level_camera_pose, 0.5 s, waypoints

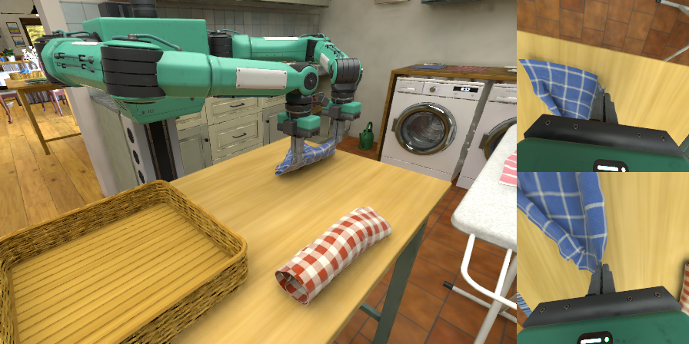R 101 303 675, 1 100 -2, 70 -2 -72, 2. L 253 303 817, 0 100 0, 69 0 -72, 2. Base. Camera 380, -1 46 89, 100 3 0
R525576419501600498570498428002 L563576454500600500569500428002 B500500500

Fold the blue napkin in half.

R501556417500600499568500426000 L540556451500600500567500426001
